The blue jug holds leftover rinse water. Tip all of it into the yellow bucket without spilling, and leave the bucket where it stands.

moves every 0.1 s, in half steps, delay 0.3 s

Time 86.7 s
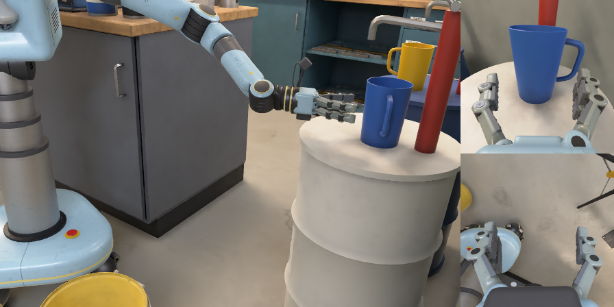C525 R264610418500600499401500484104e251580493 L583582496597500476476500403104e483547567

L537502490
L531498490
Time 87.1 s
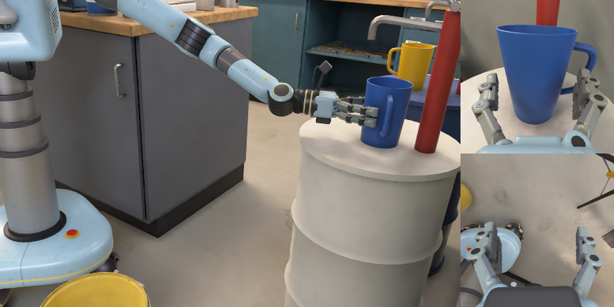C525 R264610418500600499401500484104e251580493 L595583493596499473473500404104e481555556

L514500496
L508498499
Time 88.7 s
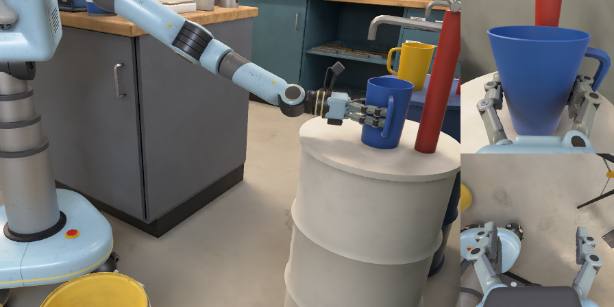C525 R264610418500600499401500484104e251580493 L600583491596500473473500404092e480556544

L501476502
L498466501
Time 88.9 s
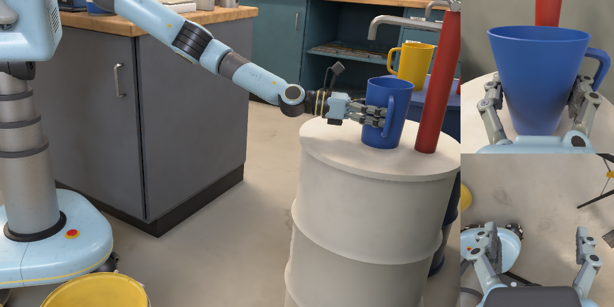C525 R264610418500600499401500484104e251580493 L600583491596500473473500404092e480556544

L498466501
L498470501
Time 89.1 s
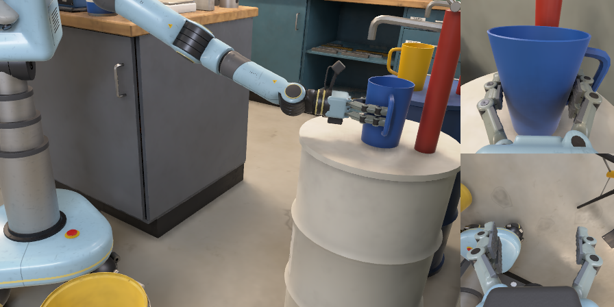C525 R264610418500600499401500484104e251580493 L601582491596501473473500404092e480556545

L500480500
hold
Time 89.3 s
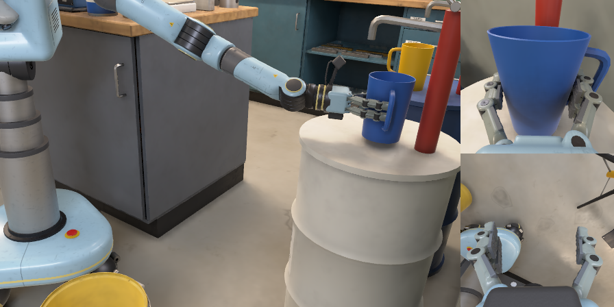C525 R264610418500600499401500484104e251580493 L600578491596501473473500404092e481554547

L500494500499500498500
L498496501
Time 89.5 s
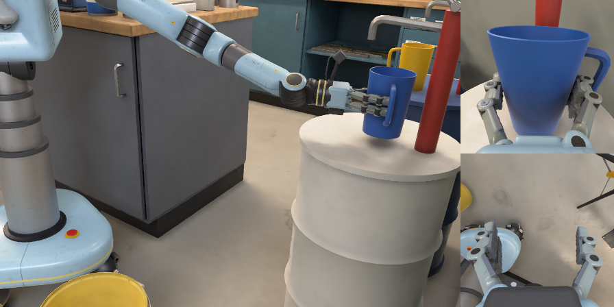C525 R264609418500600499401500484104e251580493 L600576491596501473473500404092e482553550

hold
L497496497500502500500
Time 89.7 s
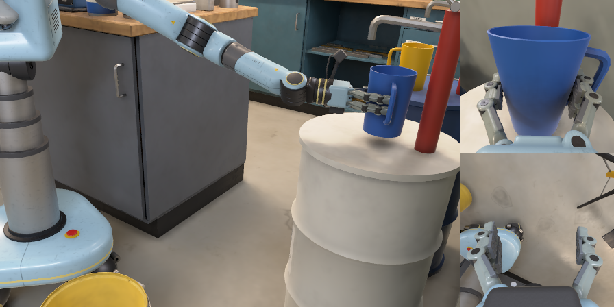C525 R264610418500600499401500484104e251580493 L601576491596500473473500404092e482553550

L495494489500504500500
L491490476500506500500
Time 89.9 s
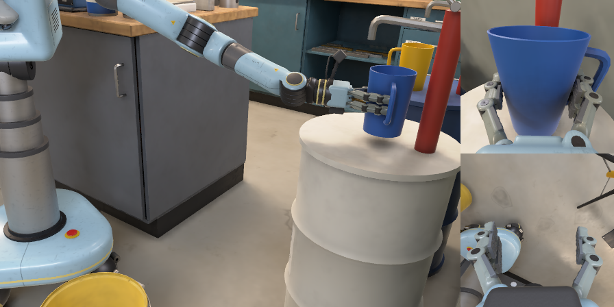C525 R264610418500600499401500484104e251580493 L600576491596500473473500404092e482553550

L484488459500510500500
L474484444498514501500
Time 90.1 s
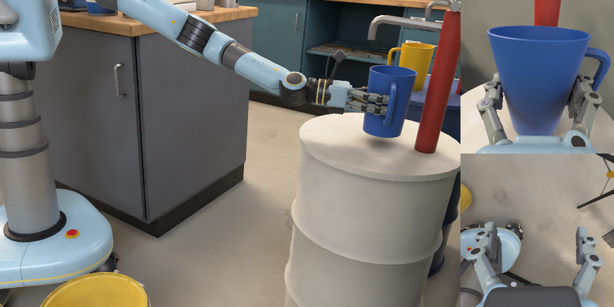C525 R264610418500600499401500484104e251580493 L600575491596500472472500404092e482553550

L468478429498518501500
L460472417500522500500
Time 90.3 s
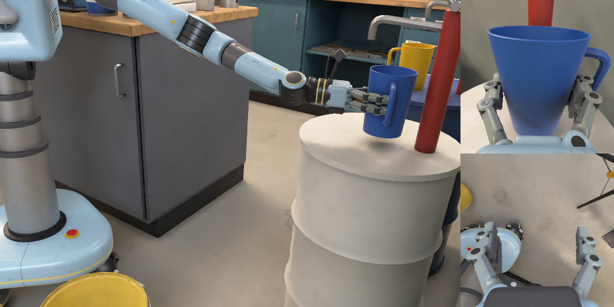C525 R264609418500600499401500484104e251580493 L599575487595500470470500405092e482553550

L451470408500526500500
L443470405500528500500
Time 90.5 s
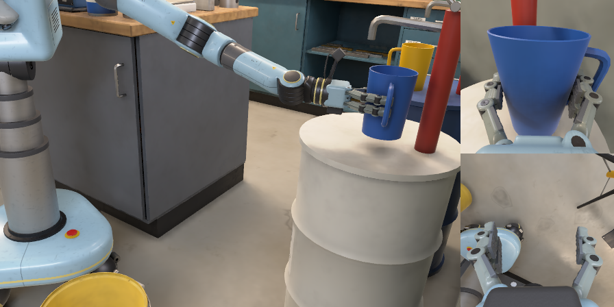C525 R264610418500600499401500484104e251580493 L596573481594501465465499406092e482553549

L440470407500530500500
L436474408500532500500
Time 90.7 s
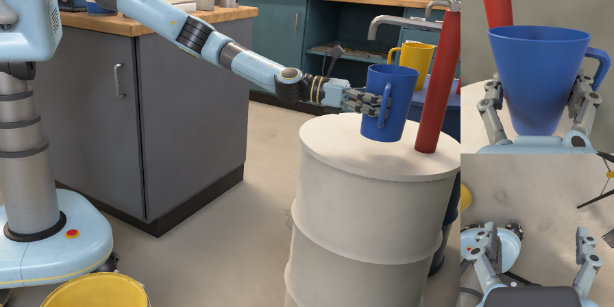C525 R264610418500600499401500484104e251580493 L592570471590501457457500410092e482553548

L433476410500532500500
L427482412500534500500
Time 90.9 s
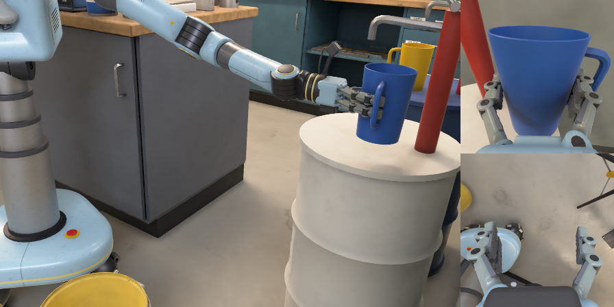C525 R264610418500600499401500484104e251580493 L586568461585501448448500415092e482554547

L422488415500536500500
L416496422500538500500
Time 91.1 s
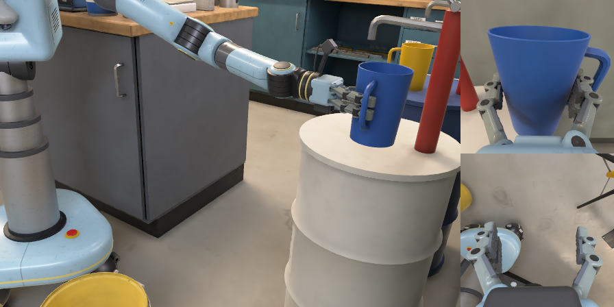C525 R264610418500600499401500484104e251580493 L579565451578502438438500422092e481554546

L415502429499538498500
L413512439499538498500
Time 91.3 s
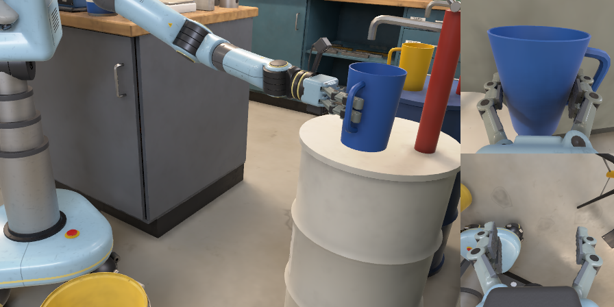C525 R264610418500600499401500484104e251580493 L571564441570502429429500430092e480555544

L408522447500540500500
L407532459500540500500
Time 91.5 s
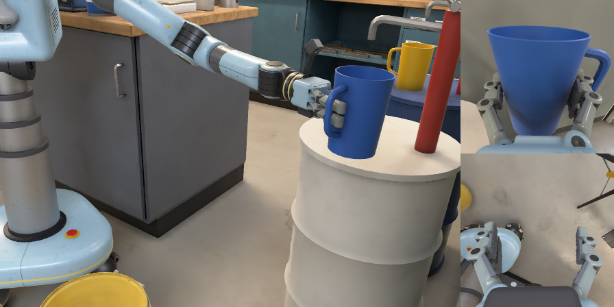C525 R264610418500600499401500484104e251580493 L562564433560502420420500440092e479557542

L407538470499538498500
L405548480498536501500
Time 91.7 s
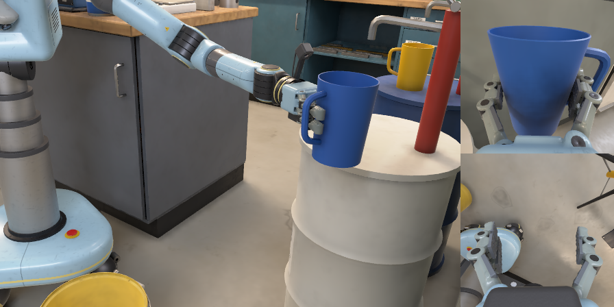C525 R264610418500600499401500484104e251580493 L553566426548502412412500452092e478558541

L405554489498534501500
L404560497499530503500
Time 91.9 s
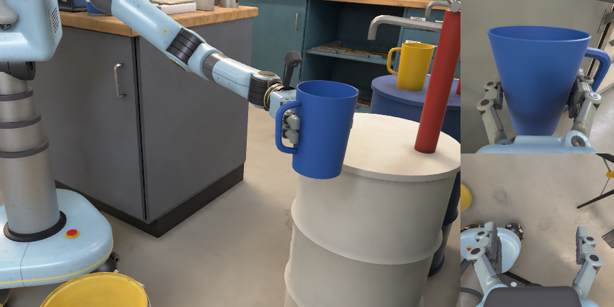C525 R264610418500600499401500484104e251580493 L543570422535502406406500465092e476561540

L406564506500528504500
L408568511501526506500
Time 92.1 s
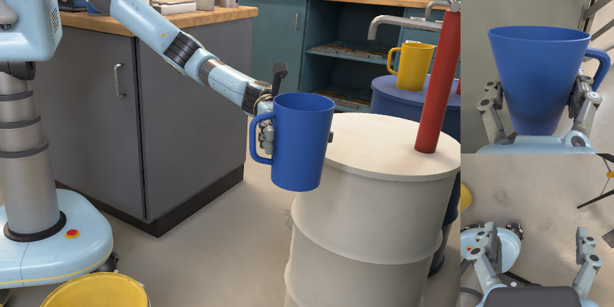C525 R264610418500600499401500484104e251580493 L532576420522501403403500478092e475563540

L411572516501522506500
L413572522503520507500
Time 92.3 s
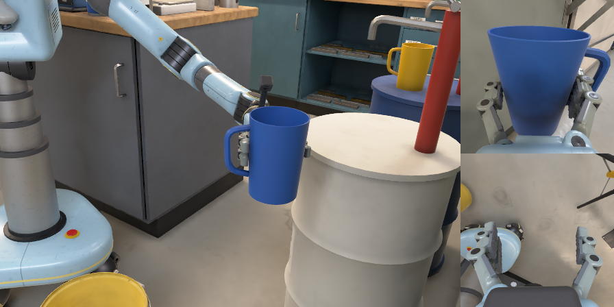C525 R264610418500600499401500484104e251580493 L522582420512501401401499488092e472566541

L413572526504520509500
L414570528504518509500
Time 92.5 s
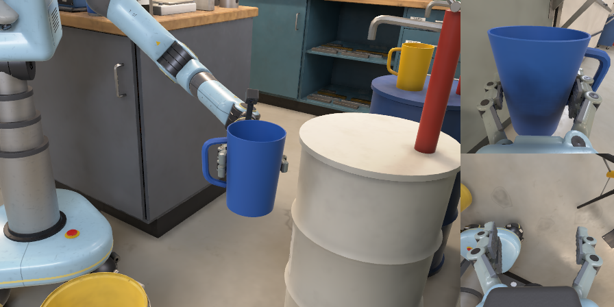C525 R264610418500600499401500484104e251580493 L513590421503501400400497497092e470570543

L415572530504516509500
L416570534506516508500
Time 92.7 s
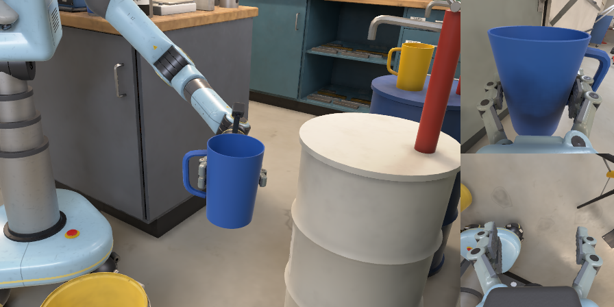C525 R264610418500600499401500484104e251580493 L504598423496503400400494504092e467573545

L415570536506516508500
L417568540506514508500
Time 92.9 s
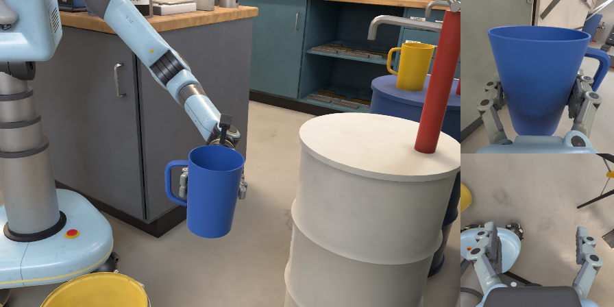C525 R264610418500600499401500484104e251580493 L494605426490504401401491510092e463576548

L418568542505512511500
L416566543505514511500
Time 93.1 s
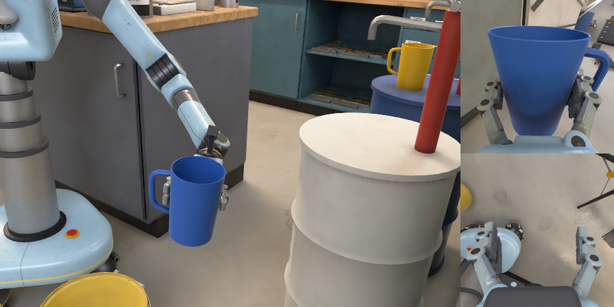C525 R264610418500600499401500484104e251580493 L486613430484506401402488515092e460579550

L417566544507512510500
L418564546509512509500
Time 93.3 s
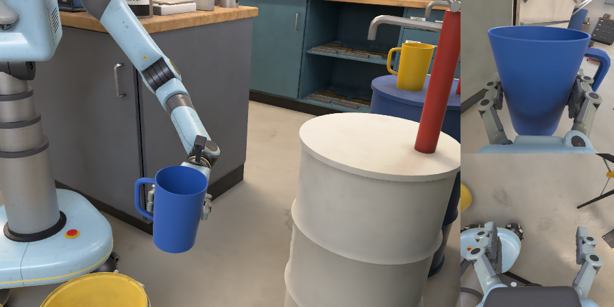C525 R264610418500600499401500484104e251580493 L477620434479507402403484519092e456582553

L417562549509512509500
L417562549509510511500
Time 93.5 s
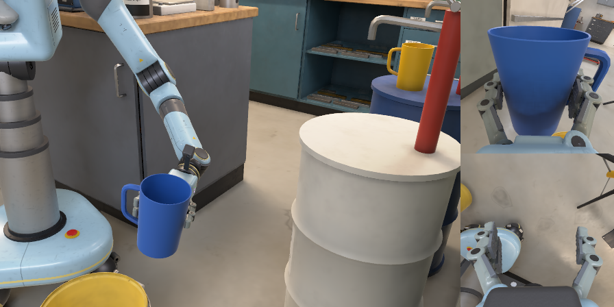C525 R264610418500600499401500484104e251580493 L468628438475508404405480524092e452585556

L418562551509508511500
L418560553510508513500
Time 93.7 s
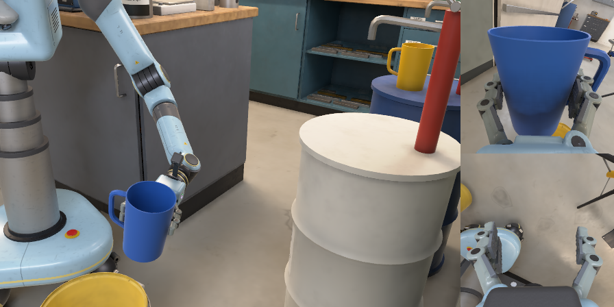C525 R264610418500600499401500484104e251580493 L459635443471510405407477527092e448587559

L418558553510510513500
L418558553512510512500
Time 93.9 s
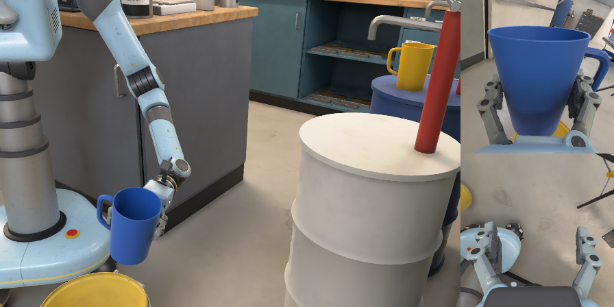C525 R264610418500600499401500484104e251580493 L450642448467512406408472529092e443589561

L419558554512508512500
L421554554513506514500
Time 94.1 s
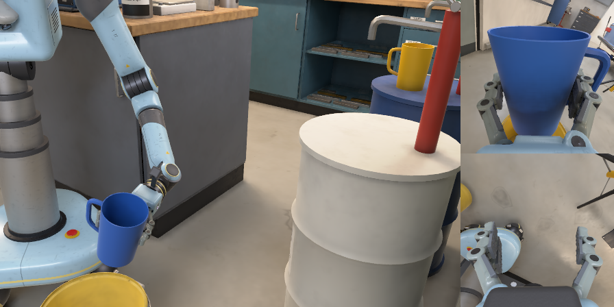C525 R264610418500600499401500484104e251580493 L441648454464514408411467530092e438591564

L426548549515506513500
L437540544514506511500
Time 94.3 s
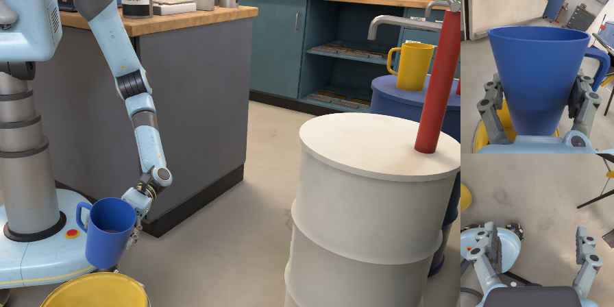C525 R264610418500600499401500484104e251580493 L432655459460516410413462531092e433593566

L450532536511506510500
L462524528508504507500
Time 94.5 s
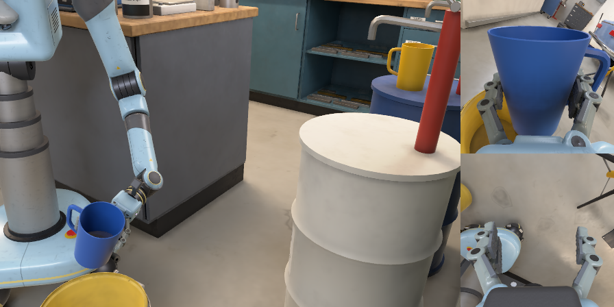C525 R264610418500600499401500484104e251580493 L424661465458518411416456531092e428594568

L475514518505502506500
L486506508
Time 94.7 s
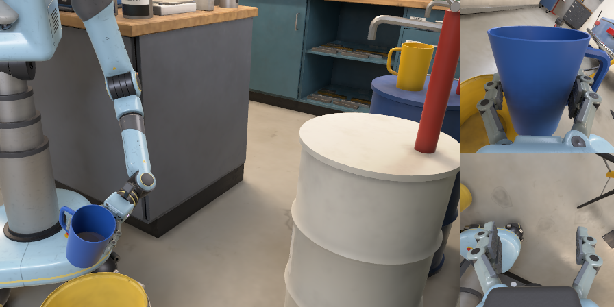C525 R264610418500600499401500484104e251580493 L417665469455521413418451530092e424594570

L495502502
hold
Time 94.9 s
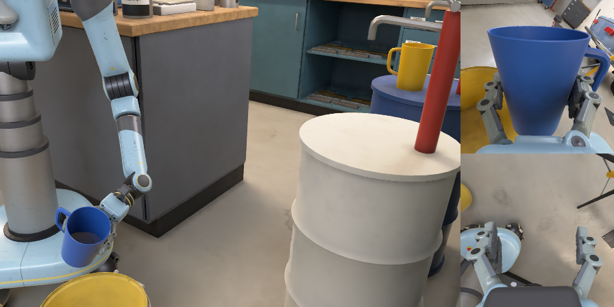C525 R264610418500600499401500484104e251580493 L414667472454522414420449530092e422595570

hold
hold
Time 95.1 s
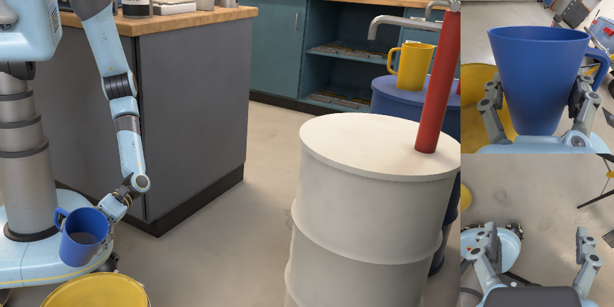C525 R264610418500600499401500484104e251580493 L413668473453522414420447530092e421595570

L494502505503500503500
L485508511507502506500
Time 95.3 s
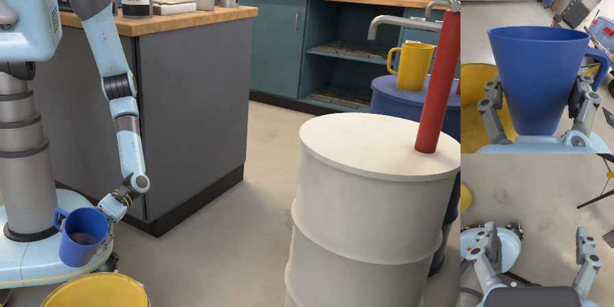C525 R264610418500600499401500484104e251580493 L413668473453522414420447530092e421595570

L476518520509502509500
L468526526513500514500
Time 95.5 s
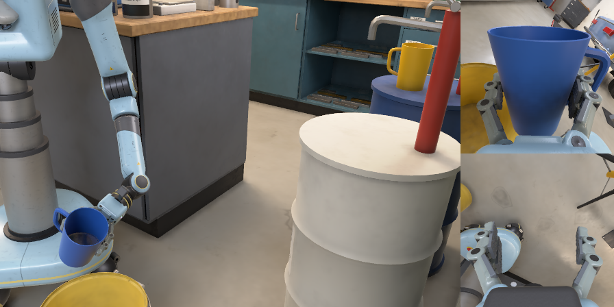C525 R264610418500600499401500484104e251580493 L413668473453522414420447530092e421595570

L459532530519500518500
L455534531523502521500
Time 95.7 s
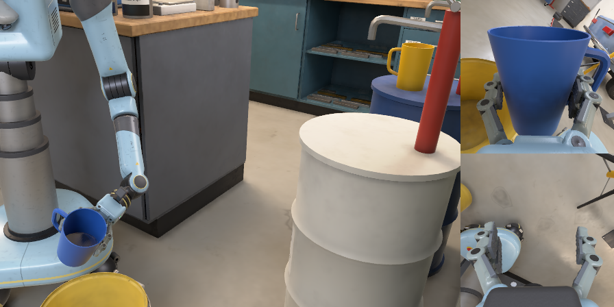C525 R264610418500600499401500484104e251580493 L410669474452523415422444529092e420595571

L462532528524502524500
L470528520524500524500
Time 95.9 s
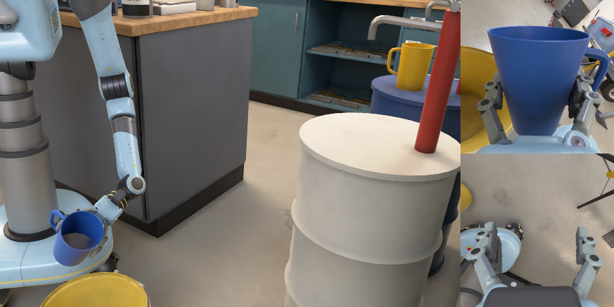C525 R264610418500600499401500484104e251580493 L407673477451525417425439525092e419595570

L480520514523500522500
L489516509523502521500
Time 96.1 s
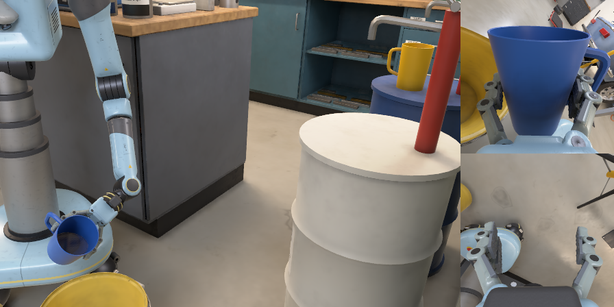C525 R264610418500600499401500484104e251580493 L402677481448528419431431520092e416596570

L495510504522502519500
L500506500519500518500
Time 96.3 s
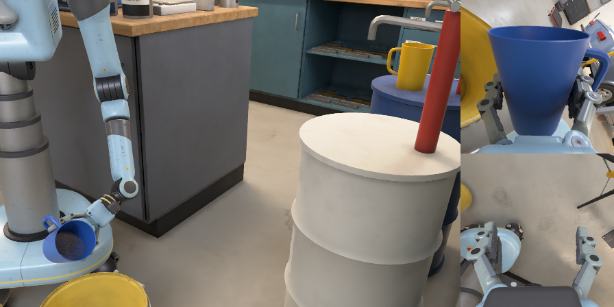C525 R264610418500600499401500484104e251580493 L399680483446531422437423513092e415596569

L503502497516500515500
L505502496516500515500
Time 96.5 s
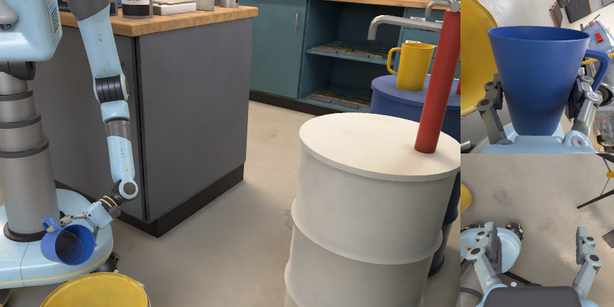C525 R264610418500600499401500484104e251580493 L398682483443533425444418507092e415596568

L505500498516500515500
L505500498515500513500
